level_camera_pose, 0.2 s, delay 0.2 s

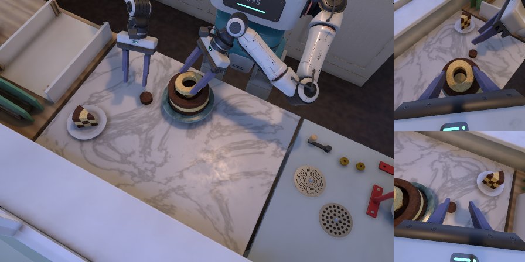R -185 932 633, -12 85 -52, -97 0 23, 60. L 11 886 608, -54 80 -24, -40 0 92, 84. Base. Camera 1914, 4 91 42, 100 -4 0
R454733408488585448403500523060 L503721402446580476460500592084 B500500500

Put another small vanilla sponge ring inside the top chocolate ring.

L503723402445580477461500592083
